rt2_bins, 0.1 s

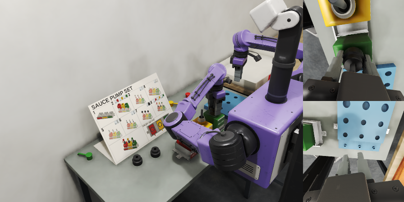R 385 -350 221, 0 0 -100, 26 -97 0, 20. L 382 -148 127, 0 0 -100, 94 -34 0, 45. Base. Camera -245 817 925, 63 -56 -54, -69 -72 -7

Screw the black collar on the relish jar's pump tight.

0 128 128 128 128 128 128 201 128 128 128 128 128 128 152 128 128 128
